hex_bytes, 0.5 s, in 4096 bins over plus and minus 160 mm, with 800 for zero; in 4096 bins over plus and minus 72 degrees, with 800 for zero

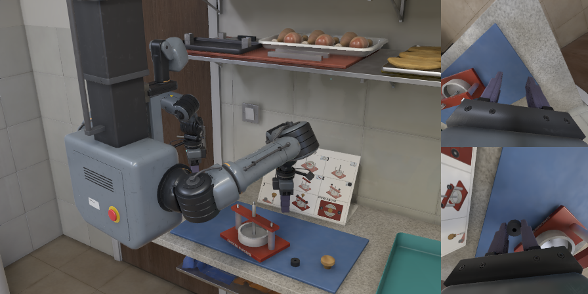R 213 853 1498, 1 100 1, -2 1 -100, 29. L -122 765 1593, 0 100 -1, -16 1 99, 50. Base. Camera 951, -1 38 93, 100 3 0

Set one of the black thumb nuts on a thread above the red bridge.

2D28F45178027F66DDC7F800800800800800800776800800800
